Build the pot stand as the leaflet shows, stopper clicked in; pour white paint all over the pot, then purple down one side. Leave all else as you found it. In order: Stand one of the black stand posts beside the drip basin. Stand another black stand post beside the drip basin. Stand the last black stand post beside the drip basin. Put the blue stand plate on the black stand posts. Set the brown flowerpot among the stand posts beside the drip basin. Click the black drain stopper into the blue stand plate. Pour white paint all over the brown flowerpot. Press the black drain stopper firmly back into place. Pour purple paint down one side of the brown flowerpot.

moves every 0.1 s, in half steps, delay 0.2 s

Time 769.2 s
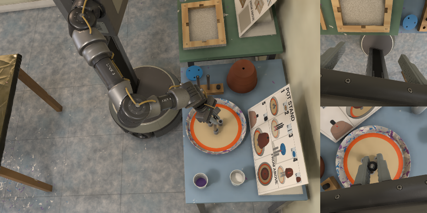C564 R509844388543588481461499408015e435753366 L481787529500600500479500402110e507701581

R503506501
R501510502
R501512502
R500512500
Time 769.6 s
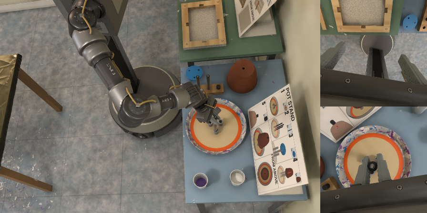C564 R509845388543588481461500408015e435754367 L481787528500600500479500402110e507701581

R498512501
R498500501
hold
hold
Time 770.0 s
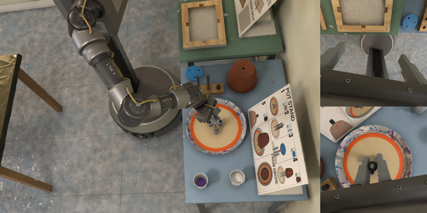C564 R509846388543588481461499408015e435754367 L481787529500600500479500402110e507701581

R501500497
hold
hold
R498502501
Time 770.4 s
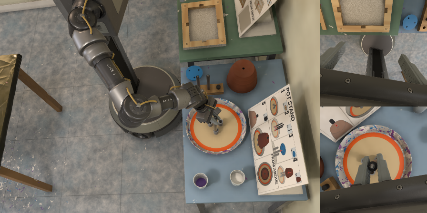C564 R510846388543588481461500408015e435754367 L481787528500600500479500402110e507701581

R500504500
R500506500
R500508500
hold
R500506500
hold
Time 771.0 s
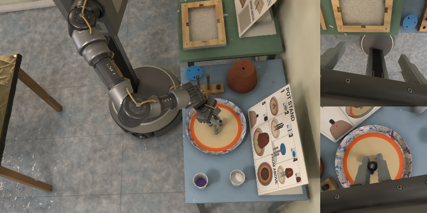C564 R509846388543588481461499408015e435754367 L481787529500600500479500402110e507701581

hold
R500508500
R500506500
R502506499
hold
R503506497
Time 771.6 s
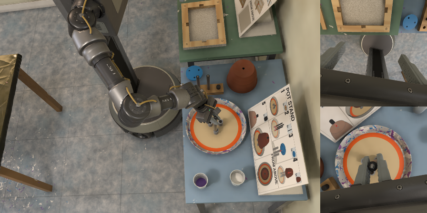C564 R509846388543588481461499408015e435754367 L481787529500600500479500402110e507701581

R499506496
hold
R497506499
R497506499
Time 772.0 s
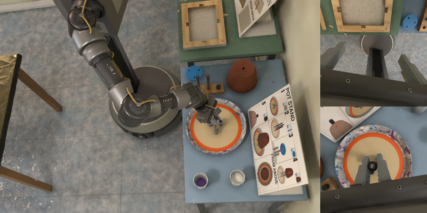C564 R509846388543588482461500408015e435754367 L481787529500600500479500402110e507701581

R496508500
R496508501
R499506503
hold
